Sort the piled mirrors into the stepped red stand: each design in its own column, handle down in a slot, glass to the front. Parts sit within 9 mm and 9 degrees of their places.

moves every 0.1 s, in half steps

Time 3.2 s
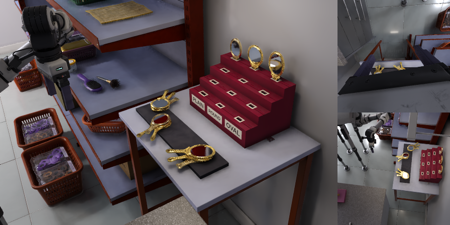C533 R412616452500600497436502577110e393591534

hold
B500498498
B500494494
B501488487
B501481481
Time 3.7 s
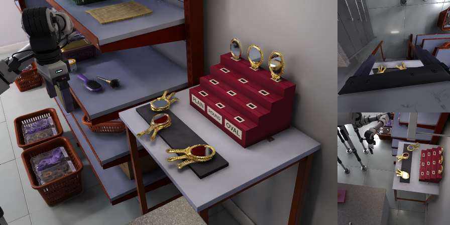C533 R414616446500600497438503579110e396591531

B501475474
B501470469
B501466464
B501462461
B501459458
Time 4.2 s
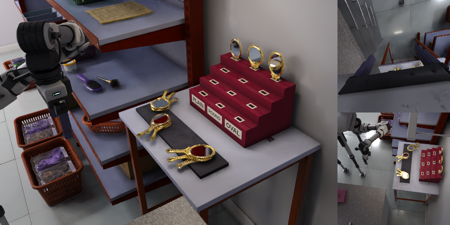C533 R423616416500600497448502585110e413591504

B501457455
B500457454
B500457454
B501457456
B501459458
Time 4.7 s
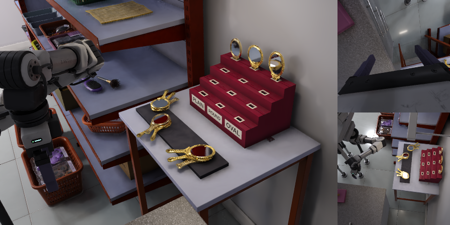C533 R427616374499600497463502593110e432591463

B501462461
B501466464
B501471469
B501476474
B500481480
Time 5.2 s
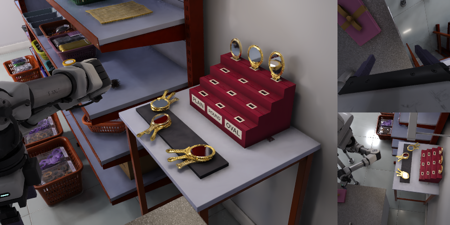C533 R427616345499600497474502596110e442591430

B500487487
B500494494
B507500498
B519506500
B532510500
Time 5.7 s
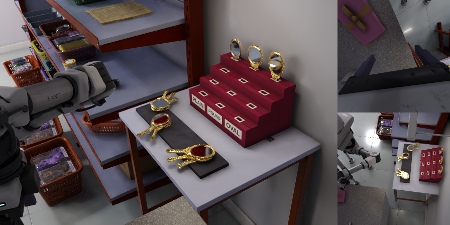C533 R430616343499600497475502597110e446591425

B538511500
B532509500
B517504500
hold
hold
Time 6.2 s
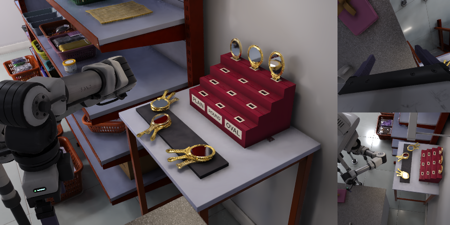C533 R440616348499600497475502597110e458591432

hold
hold
hold
hold
R505504517500500500471
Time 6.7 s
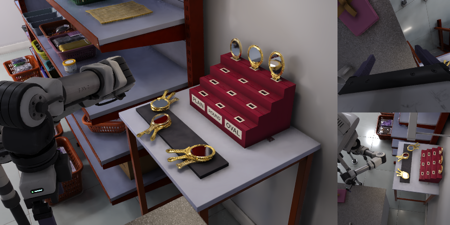C533 R440616348499600497475502597110e457591431

R512512536500496500500
R523520566499488502500
R530526588499478504500
R535528602496462505500e477520621
R535530609496446505500e452500636
